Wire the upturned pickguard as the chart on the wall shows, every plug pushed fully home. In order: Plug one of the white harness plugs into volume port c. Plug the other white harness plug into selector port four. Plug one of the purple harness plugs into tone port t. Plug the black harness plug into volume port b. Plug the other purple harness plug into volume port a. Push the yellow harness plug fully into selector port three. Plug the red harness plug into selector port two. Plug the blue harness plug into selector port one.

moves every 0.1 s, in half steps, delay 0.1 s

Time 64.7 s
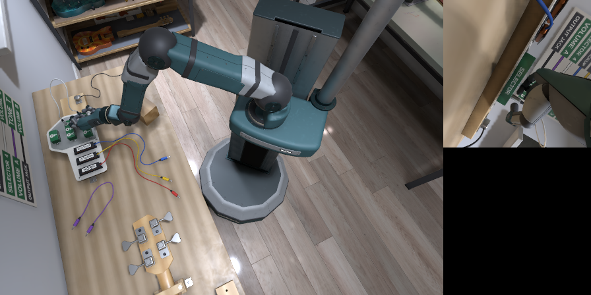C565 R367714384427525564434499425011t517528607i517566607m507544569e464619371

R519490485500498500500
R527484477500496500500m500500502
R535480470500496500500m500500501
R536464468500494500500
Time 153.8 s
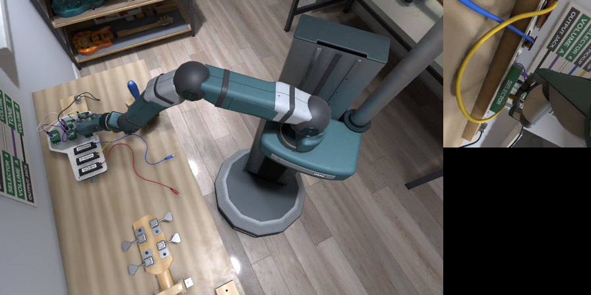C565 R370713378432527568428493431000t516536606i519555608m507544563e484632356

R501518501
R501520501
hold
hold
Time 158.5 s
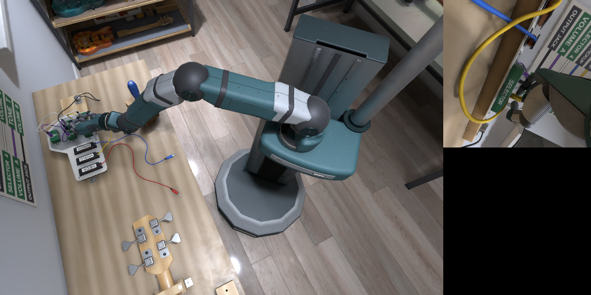C565 R369713379432527568428492431004t518532607i518561608m506543574e484632356

Ri501494500
Rt500497500i501494500
Rt500500498i500496498m500501500
Rt501509494i502491493m500500497
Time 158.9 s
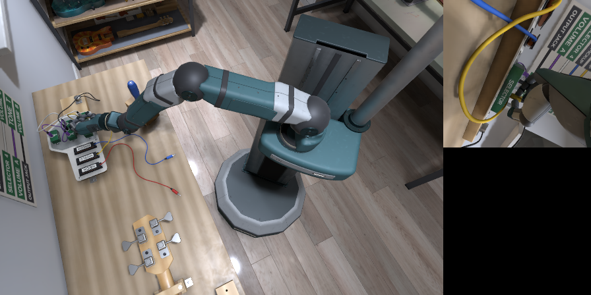C565 R369713379432527568428492431002t518533607i519556609m506543574e484632356

Rt502518490i503486489
Rt502518490i503485489m500500497
Rt502518490i503483489m501500497
Rt502517491m501500497
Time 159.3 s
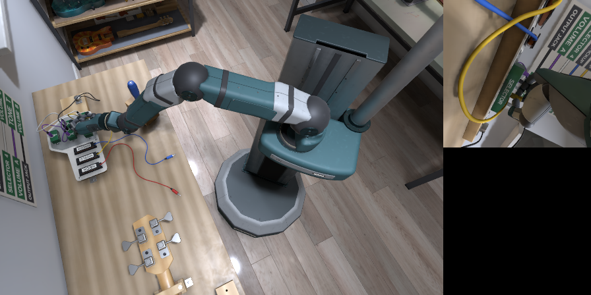C565 R369713379432527568428492431000t518536605i519555607m506543571e484633357

Rm500500497
Rm500500497
R501498499
R501490499i504483488m500500497
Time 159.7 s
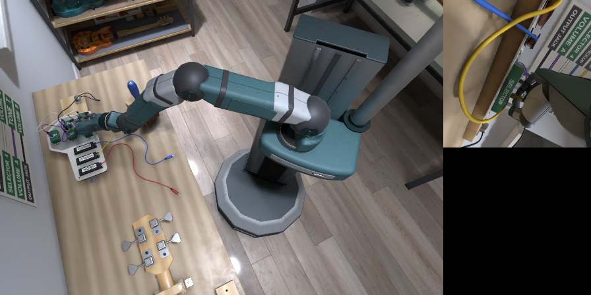C565 R369713379432527568428492431000t518536605i519555608m507543567e484632357

R501480499
R503468500
R504456502m500501498
R511468509499502499500
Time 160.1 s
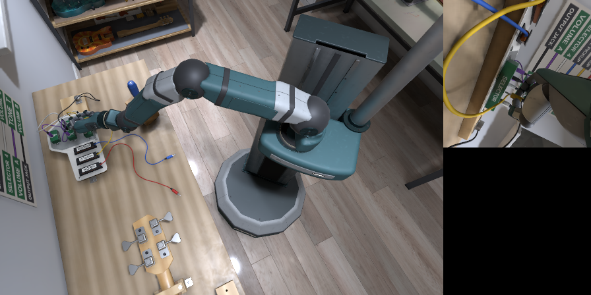C565 R369708379432527568428492431000t518536605i519555608m506544564e486628356

R512480516
R516486523500504500500
R519492526500504500500
R513496529500504500500
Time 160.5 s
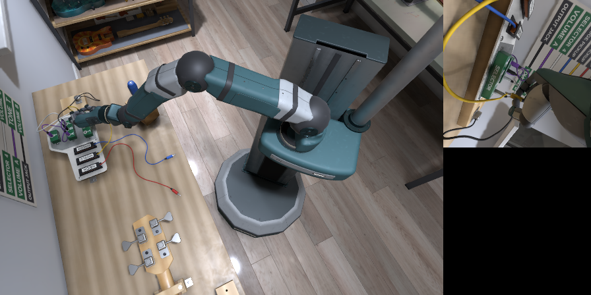C565 R373705383434528569426493433000t517536605i519555608m506544563e488623358

R506498533500506500500
R499498534
R492498532500504500500
R489498527500504500500
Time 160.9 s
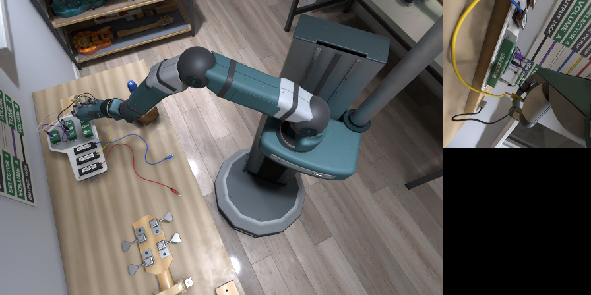C565 R373704390436528572424493435000t517536605i519555608m506544563e488624361

R491498520
R497498503
R505500487500498500500
R506500478
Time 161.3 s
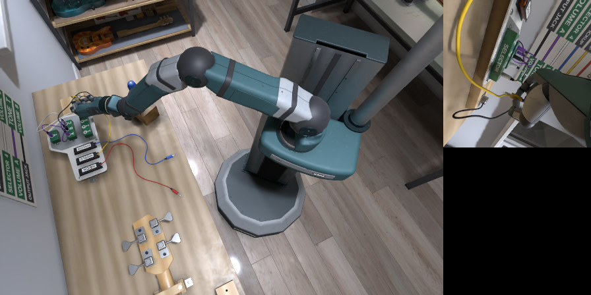C565 R372704391436528572424493436000t517536605i519555608m506544563e488625361

R505500473500496500500
R502500473500496500500
R501502475500496500500
R496504476500496500500
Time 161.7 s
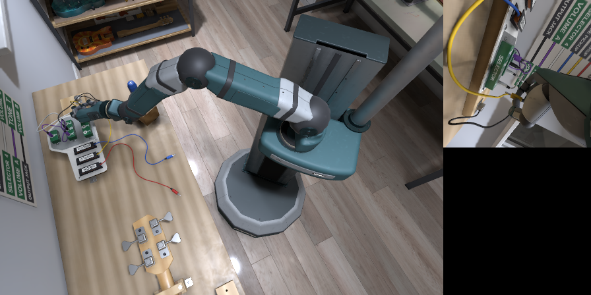C565 R373704385434528570426493434000t517536605i519555608m506544563e488624359

R493506476500496500500
R489510477500496500500
R488512478
R486512483500498500500
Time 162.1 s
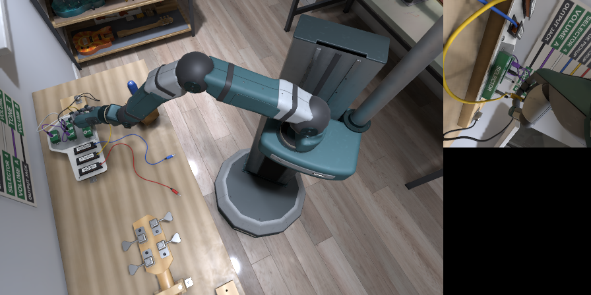C565 R371706380433528569427493432000t517536605i519555608m506544563e487626357

R488510487500498500500
R495506491
hold
hold
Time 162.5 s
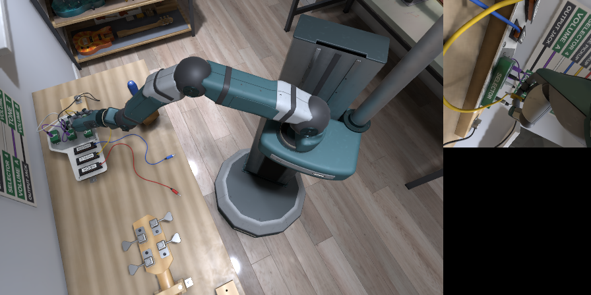C565 R369708379432528568428493431000t517536605i519555608m506544563e486628356

hold
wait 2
R494502506497502494500
R487504510493502487500
R487506510
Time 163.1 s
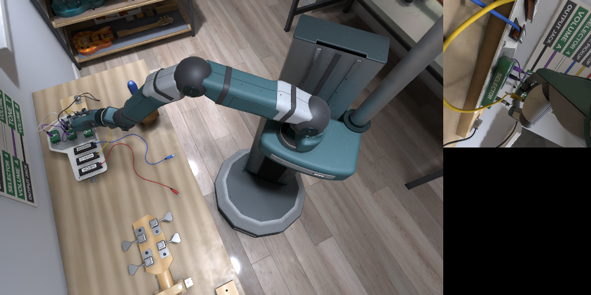C565 R368708380434532568427494432000t517536605i519555608m506544563e486628357

R491508508497502497500
R494508506t503518490i504482488m500501499
R497508503
R500506500
